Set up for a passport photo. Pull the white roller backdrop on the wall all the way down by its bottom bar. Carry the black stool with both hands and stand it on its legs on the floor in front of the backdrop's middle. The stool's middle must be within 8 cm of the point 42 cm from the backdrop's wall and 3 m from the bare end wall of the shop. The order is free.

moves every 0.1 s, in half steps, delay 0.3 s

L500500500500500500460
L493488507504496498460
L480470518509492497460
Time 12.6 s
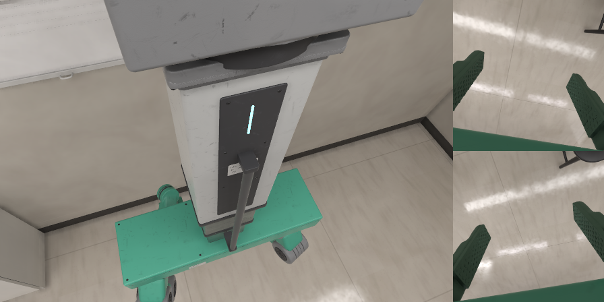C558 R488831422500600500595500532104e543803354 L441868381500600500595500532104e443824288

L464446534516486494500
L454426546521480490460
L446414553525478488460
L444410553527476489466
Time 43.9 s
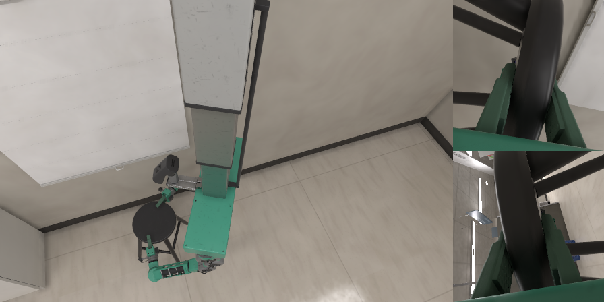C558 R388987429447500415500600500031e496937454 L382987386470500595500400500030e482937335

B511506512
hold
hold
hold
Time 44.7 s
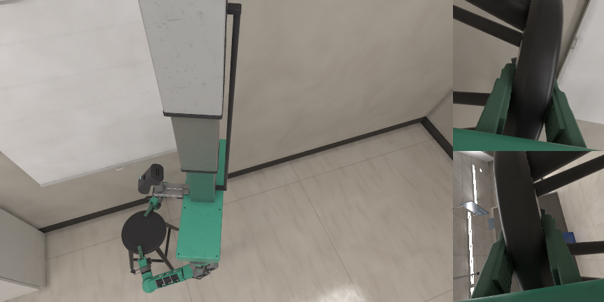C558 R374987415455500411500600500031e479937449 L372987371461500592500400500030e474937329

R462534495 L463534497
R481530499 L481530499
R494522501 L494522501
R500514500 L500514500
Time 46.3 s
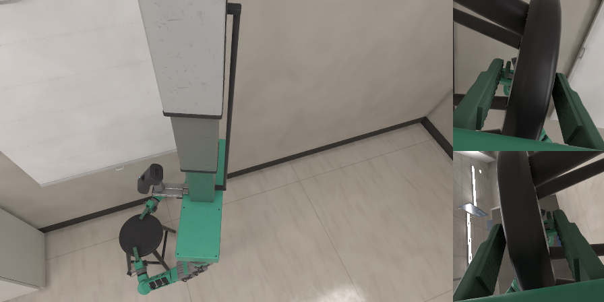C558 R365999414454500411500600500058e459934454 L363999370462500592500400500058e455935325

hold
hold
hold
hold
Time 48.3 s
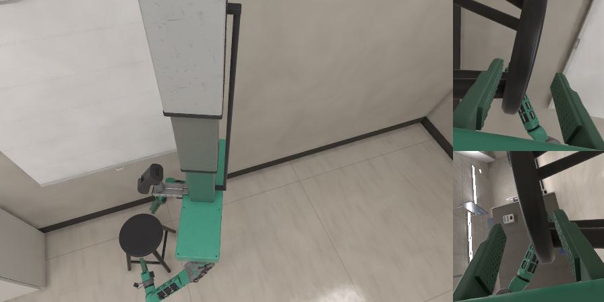C558 R384996431454500411500600500058e478937450 L380995351461501592500400501058e472938327

R518478498 L519478501
hold
hold
hold
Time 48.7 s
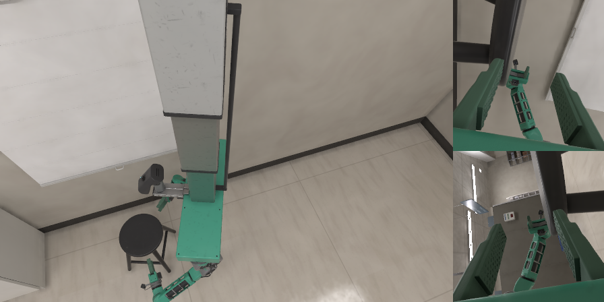C558 R394988431454500411501600500058e489936444 L390988350461501592500400501058e483937333

R503500499
hold
hold
R500500500 L500500500
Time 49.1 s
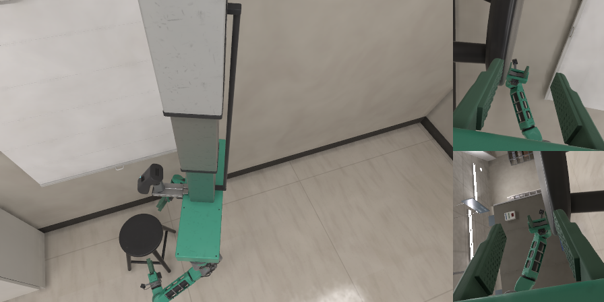C558 R394988431455500411500600500058e489936444 L390988350462500592500400500058e482937333

hold
hold
hold
hold
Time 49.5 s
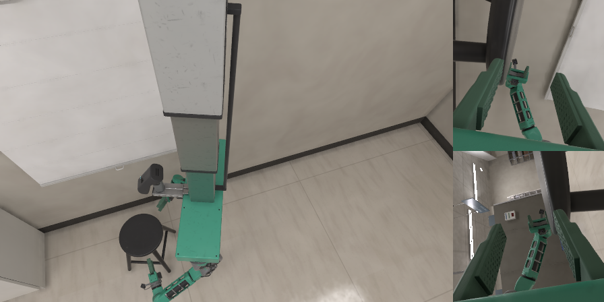C558 R394988431455500411500600500058e489936444 L390988350462500592500400500058e482937333

hold
hold
hold
hold
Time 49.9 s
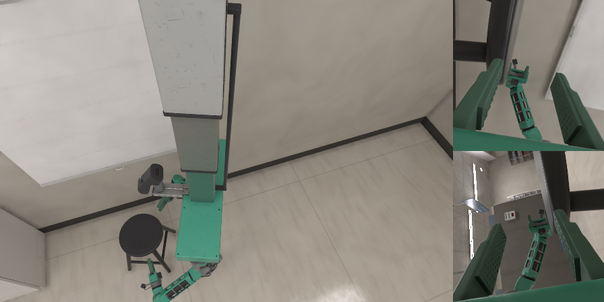C558 R394988431455500411500600500058e489936444 L390988350462500592500400500058e483937333

hold
hold
hold
hold
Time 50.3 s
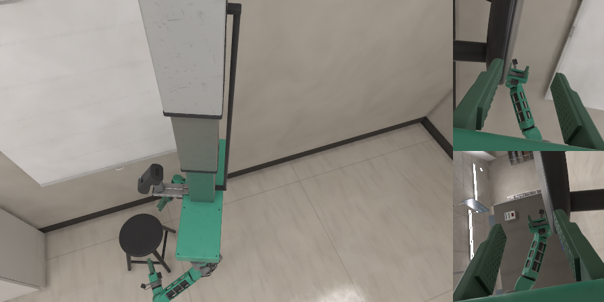C558 R394988431455500411500600500058e489936444 L390988350462500592500400500058e483937333

done
